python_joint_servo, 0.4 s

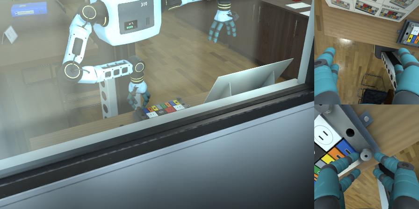R joints 36 42 -88 129 -139 85 43, 226 -84 66, -6 6 -100, -73 -69 0, 27, tips 18 -22 131, 19 21 131, -19 21 131, -19 -21 131. L joints 117 98 -103 133 -83 103 -54, 322 361 337, 0 0 -100, 0 -100 0, 112, tips 19 66 131, 19 -66 131, -19 -66 131, -19 66 131. Torso joints 788. Base. Camera 1538 -896 966, -71 49 -51, 59 81 -3
right.servo_j([0.632, 0.739, -1.533, 2.251, -2.426, 1.485, 0.754])
right.gripper.move(0.027)
right.move_thumb(0.018, -0.022, 0.131)
right.move_index(0.019, 0.021, 0.131)
right.move_middle(-0.019, 0.021, 0.131)
right.move_ring(-0.019, -0.021, 0.131)
left.servo_j([2.050, 1.704, -1.794, 2.313, -1.443, 1.797, -0.942])
left.gripper.move(0.112)
left.move_thumb(0.019, 0.066, 0.131)
left.move_index(0.019, -0.066, 0.131)
left.move_middle(-0.019, -0.066, 0.131)
left.move_ring(-0.019, 0.066, 0.131)
torso.move(0.788)
base.move(0.000, 0.000, 0.000)

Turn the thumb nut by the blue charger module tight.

right.servo_j([0.833, 0.732, -1.716, 2.248, -2.317, 1.462, -0.134])
right.gripper.move(0.026)
right.move_thumb(0.018, -0.021, 0.131)
right.move_middle(-0.019, 0.020, 0.131)
